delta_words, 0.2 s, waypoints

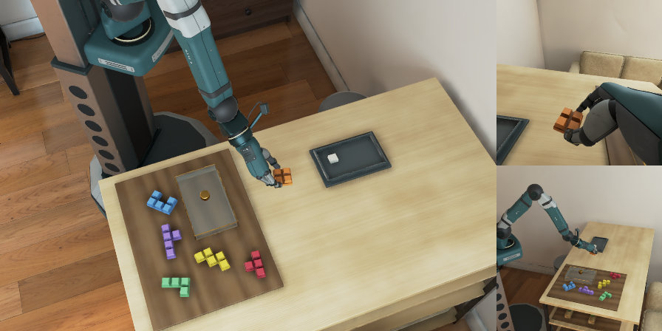R 49 1282 737, 56 83 4, 8 0 -100, 24, tips 15 19 125, 15 73 126, 6 43 69. Base. Camera 1372, -2 86 51, 100 2 0

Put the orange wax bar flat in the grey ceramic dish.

R right 63 away 25 ccw 6 tipleft 1 close 15t501505500i500495499m500500500 B500500500
